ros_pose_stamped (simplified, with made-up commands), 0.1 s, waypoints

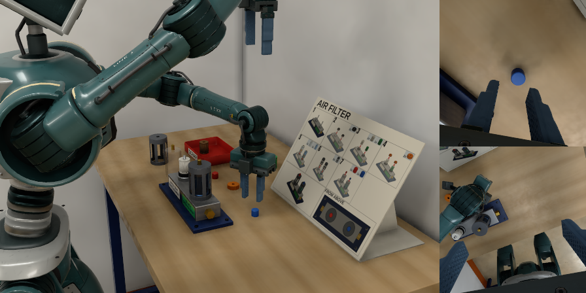R 480 -27 477, 0 0 -100, 0 -100 0, 110. L 504 87 61, 0 0 -100, 69 -72 0, 33. Base. Camera 156 -1096 674, 20 91 -36, 98 -22 -1
right_pose: {position: {x: 0.4796, y: -0.0268, z: 0.4772}, orientation: {x: -1.000, y: 0.000, z: 0.000, w: 0.000}}
right_gripper: {position: 0.1100}
left_pose: {position: {x: 0.5037, y: 0.0872, z: 0.0611}, orientation: {x: 0.928, y: 0.373, z: 0.001, w: 0.000}}
left_gripper: {position: 0.0331}
base: {forward: 0.0000, left: 0.0000, turn_left: 0.000}

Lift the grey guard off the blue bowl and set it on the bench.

right_pose: {position: {x: 0.4796, y: -0.0266, z: 0.4767}, orientation: {x: -1.000, y: 0.000, z: 0.000, w: 0.000}}
left_pose: {position: {x: 0.4778, y: 0.0948, z: 0.1086}, orientation: {x: 0.958, y: 0.288, z: -0.001, w: -0.001}}
left_gripper: {position: 0.0731}
base: {forward: 0.0003, left: 0.0002, turn_left: 0.000}
